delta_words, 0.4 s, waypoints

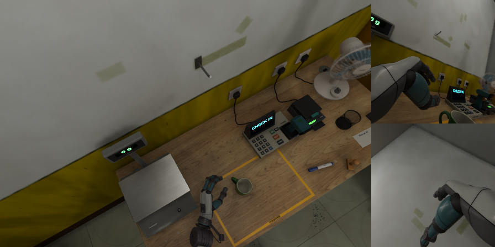R 617 270 453, -92 -17 34, 38 -33 86, 119, tips 21 -14 152, 30 130 154, 6 130 155. L 71 1082 164, 64 35 69, 43 58 -69, 44, tips 21 -26 153, 30 -91 154, 5 -90 154. Camera 1240, -9 91 42, 100 9 0

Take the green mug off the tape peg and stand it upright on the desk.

R right 0t500500500 L up 3 tipaway 0 open 1t500500500i500500500
